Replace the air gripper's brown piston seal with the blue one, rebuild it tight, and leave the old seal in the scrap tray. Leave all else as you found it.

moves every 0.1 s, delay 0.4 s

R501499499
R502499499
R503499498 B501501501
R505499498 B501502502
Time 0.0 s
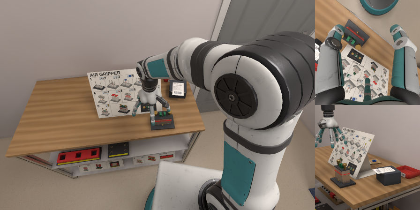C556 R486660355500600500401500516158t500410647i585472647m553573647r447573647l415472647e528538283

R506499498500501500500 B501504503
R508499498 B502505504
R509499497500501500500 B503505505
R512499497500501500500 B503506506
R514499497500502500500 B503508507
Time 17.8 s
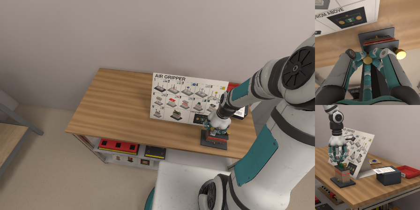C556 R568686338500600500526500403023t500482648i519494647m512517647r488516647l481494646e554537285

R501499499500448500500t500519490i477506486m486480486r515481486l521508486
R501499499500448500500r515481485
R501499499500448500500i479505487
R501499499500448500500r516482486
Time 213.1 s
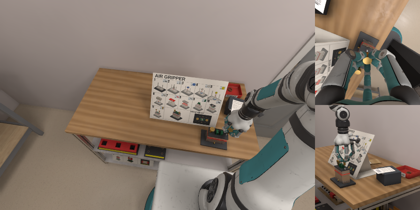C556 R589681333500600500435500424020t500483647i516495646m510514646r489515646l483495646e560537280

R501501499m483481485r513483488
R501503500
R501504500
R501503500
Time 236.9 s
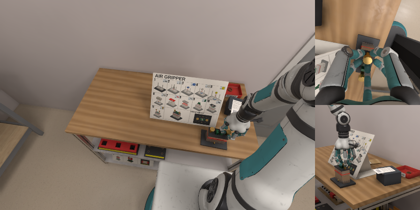C556 R589686334500600500427500432032t500476646i522493646m514519646r486520646l478492646e562538284

R501500499500502500500t500504500i496501500m497497500r502496500l504502500
R500500499500503500500
R500499499500505500500t500504500i496501500m498496500r503496500l504502500
R500499499501513500500t500504500i496502500m497496500r501500500l505501500
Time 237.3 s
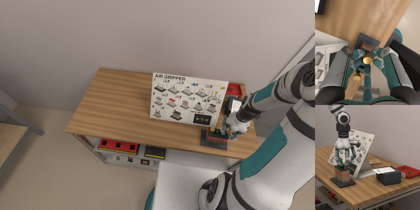C556 R589686334500600500435500424032t500476646i522493646m514519646r486520646l478492646e562538284

R501499499501524500500t500504500i496502500m499498500r500501500l505501500
R501499499500538500500t500501500i499500500m499499500r501499500l501500500
R500500499500548500500t500504497i493502495m494493495r505491495l508502495
R500500499500552500500t500509494i486505491m489487490r510486491l516504490
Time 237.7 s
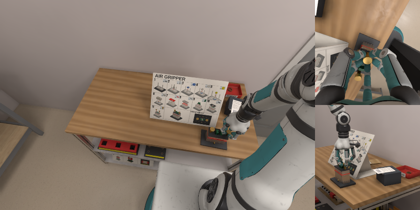C556 R589686334500600500430500429025t500480646i519494647m512516647r488517647l481494647e562538284

R500500499500553500500t500513492i481507488m486483487r512483489l520505487
R501499499500553500500i482507489m487485488r511485490l519505488
R501498499500553500500t500512494l519504489
R501498500500553500500
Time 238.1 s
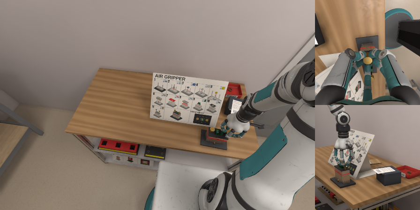C556 R589686334500600500402500480022t500482646i517494646m512515647r489516646l482495647e562538284

R501498500500553500500
R501498500500553500500m486486489
R501499500501553500500
R501498500501553500500
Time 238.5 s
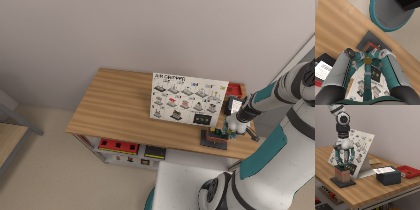C556 R589686334500600500416500555020t500483645i516494646m512514646r489515646l483496646e562538284

R501498500500553500500
R501499500500553500500
R502498500500553500500l519503489
R502498500500553500500
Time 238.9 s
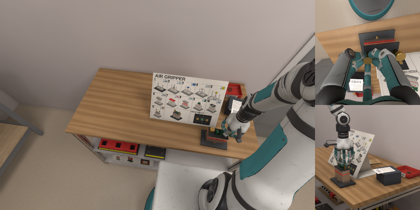C556 R589686334500600500480500598020t500483646i516494646m512514646r490515646l483495646e562539284

R502499500500553500500
R502498500500553499500
R502498499500553499500
R502499499501552500500
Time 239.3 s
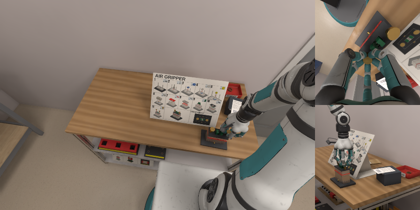C556 R589686334500600500563501578020t500483646i516494646m512514646r489515646l483495646e563539284

R502499499501552500500
R502498499500553500500
R502498499500553500500i483508489m486487489r511487491l520503489
R502499499500553500500
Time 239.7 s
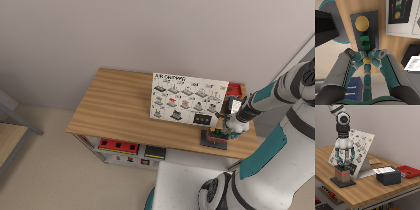C556 R589686334500600499598500520020t500482646i516494646m512514646r489515646l483495646e562539284

R501499499500553499500
R501498499500553499500
R501498499500553500500
R501499499500553500500
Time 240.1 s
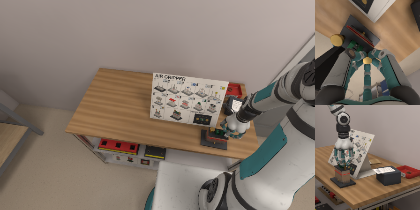C556 R589686334499600500578500437020t500482646i516494646m511514646r489515646l483494646e563539284

R501499499500553500500
R501498499500543499500
R501498499500523499500
hold
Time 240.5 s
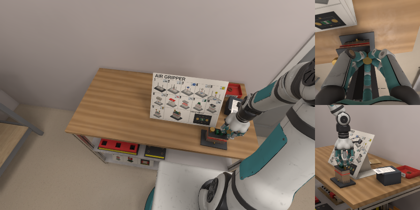C556 R589686334500600500520500402020t500483646i516494646m511514646r489515646l483494646e562539284

Rt500512493i484507490r512487490l521502488
hold
R501499499500499500500t500507496i491504495m492492495r507493495l512501494
R501499499500498500500t500501500i499500500m499499500r501499500l501500500
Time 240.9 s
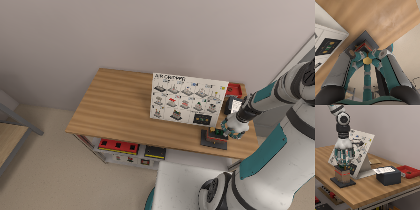C556 R589686334500600500471500404020t500483646i516494646m511514646r489515646l483494646e562539284

R501498499500498500500t500499500i501500500m501500500r500501500l499500500
R501499499500497500500t500499500m500500499
R500500499500492500500i501500499m500500499r500500499l500500499
R500499498500483500500t500499499m501501499r500500499l500499499
R500499498500471500500t500497500i503498500m502502500r499502500l497499500
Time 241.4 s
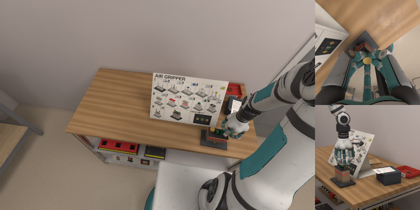C556 R589686334500600500473500404021t500482646i517494646m511515646r488516646l482494647e562539284

R501499499500458500500t500496500m502502500r499503500l497499500
R500500499500450500500t500498500i502499500
R500500499500447500500t500499500r500501500
R500499499500447501500t500499500i502500500m500501500
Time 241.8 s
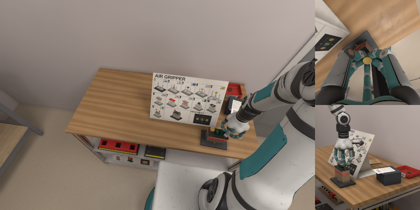C556 R589686334500600500486500401025t500481646i518494646m512516646r487517646l481494647e562539284

R501499499500447501500i502500501
R501499499500447500500
R500500499500447500500
R500499499500447500500
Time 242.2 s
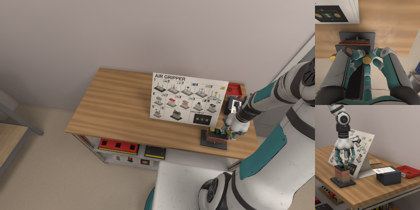C556 R589686334500600500552500415030t500477646i521493646m514518646r486519646l478493647e562539284

R500499499500448500500
R500499499500448500500
R500500499500447501500
R500500499500447501500
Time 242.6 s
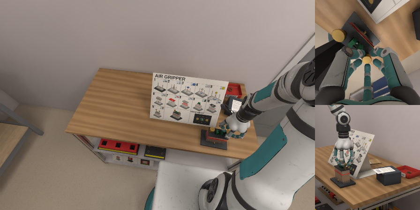C556 R589686334500600500597500477031t500476646i523493647m514519646r486519646l478493647e562539284

R501499499500447500500
R501499499500447500500
R500499499500447500500
R500500499500447500500
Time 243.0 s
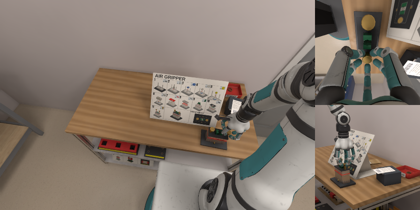C556 R589686334500600500580500560031t500476646i523493647m514519646r486519646l478493647e562539284

R500499499500447500500
R500499499500447500500
R500499499500447500500
R500500499500448500500
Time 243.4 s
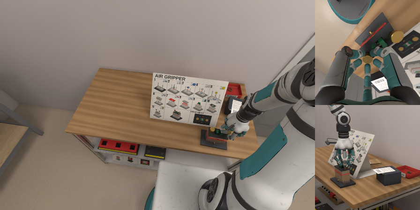C556 R589686334500600500514500599031t500476646i523493647m514519646r486519646l478493647e562539284

R500500499500448500500
R501499499500447500500
R501499499500447500500
R500499499500447500500
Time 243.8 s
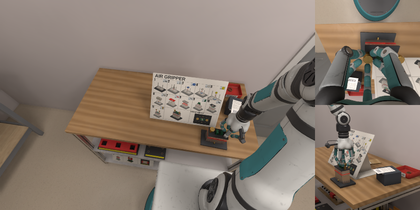C556 R589686334500600500440500580031t500476646i523493647m514519646r486519646l478493647e562539284

R500499499500447500500
R500499499500447500500
R500500499500447500500
R500500499500449501500
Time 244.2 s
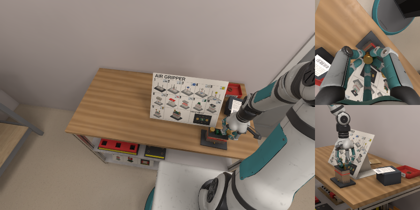C556 R589686334500600500403500524031t500476646i523493647m514519646r486519646l478493647e562539284

R501499498500465501500
R501499499501485500500
hold
hold
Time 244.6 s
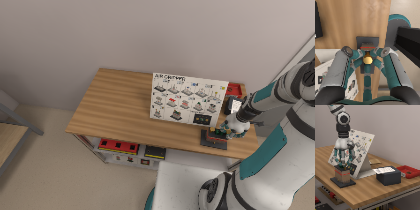C556 R589686334500600500415500448031t500476646i523493647m514519646r486519646l478493647e562539284

R500499499500502500500i499500500l501500500
R500499499500503500500t500503500i496501500m498497500r502497500l504501500
R500499499500503500500t500504500i495502500r503496500l505502500
R500500499500504500500i495502500m497497500l505502500
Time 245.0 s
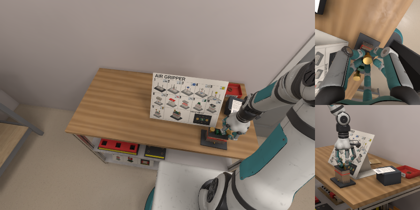C556 R589686334500600500436500424031t500476646i523493647m514519646r486519646l478493647e562539284

R500500499500513500500t500504501i495502500m497497501r503496500l505502500
R501499499500525500500t500504501i495502500m500500501r500500499l501500500
R501499499500538500500t500504500i500500499r499500499
R501500499500548500500t500504497i492503495m494493495r505492495l509502495
